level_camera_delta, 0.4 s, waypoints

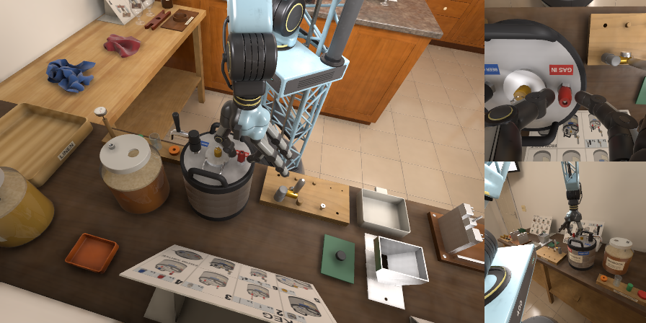R 34 517 428, 1 100 -1, 95 -1 -31, 29, tips 0 -28 176, 30 123 159, 0 25 178, -30 124 157. Base. Camera 763, 5 79 61, 100 -7 0

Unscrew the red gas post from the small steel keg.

R500500501500592500497t500503500i500503498m500498500r500500500 B500500500
